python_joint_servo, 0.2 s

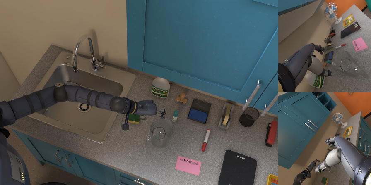R joints 17 48 22 127 -113 56 -89, 516 -299 1362, 51 86 -3, 86 -51 2, 96, tips 15 -12 123, 21 106 124, 4 106 125, -13 107 122, -28 104 102. L joints 75 16 -63 71 34 -57 30, 756 34 1152, 37 0 -93, -87 36 -35, 78, tips 15 0 125, 24 -94 126, 6 -93 126, -10 -40 66, -22 -39 60. Torso joints 801. Camera 401 -532 2413, 23 48 -84, 91 -40 2
right.servo_j([0.304, 0.836, 0.382, 2.218, -1.968, 0.969, -1.559])
right.gripper.move(0.096)
right.move_thumb(0.015, -0.012, 0.123)
right.move_index(0.021, 0.106, 0.124)
right.move_middle(0.004, 0.106, 0.125)
right.move_ring(-0.013, 0.107, 0.122)
right.move_little(-0.028, 0.104, 0.102)
left.servo_j([1.301, 0.273, -1.100, 1.231, 0.593, -1.002, 0.518])
left.gripper.move(0.078)
left.move_thumb(0.015, 0.000, 0.125)
left.move_index(0.024, -0.094, 0.126)
left.move_middle(0.006, -0.093, 0.126)
left.move_ring(-0.010, -0.040, 0.066)
left.move_little(-0.022, -0.039, 0.060)
torso.move(0.801)

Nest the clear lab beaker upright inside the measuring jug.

right.servo_j([0.303, 0.836, 0.383, 2.217, -1.968, 0.969, -1.560])
left.servo_j([1.285, 0.378, -1.078, 1.400, 0.624, -1.093, 0.529])
left.gripper.move(0.081)
left.move_thumb(0.015, 0.001, 0.125)
left.move_index(0.024, -0.095, 0.126)
left.move_middle(0.006, -0.095, 0.126)
left.move_little(-0.021, -0.039, 0.060)
